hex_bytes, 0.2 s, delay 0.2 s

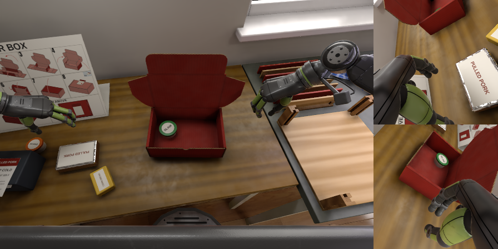R 251 464 343, 0 100 -1, -100 0 3, 21, tips 15 28 124, 24 64 125, 7 65 125, -10 40 66, -21 39 60. L -422 493 308, -2 100 5, -94 0 -35, 87, tips 14 4 124, 24 -97 126, 6 -98 125, -10 -40 66, -22 -39 59. Base. Head 0 57. Camera 1408, 0 84 54, 100 0 0

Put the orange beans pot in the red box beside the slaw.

800800800800800800C7E8008008008008008008008008008008008008008008007A4A30818809836891174800800800800800800800800800800800800800800800800800800800800
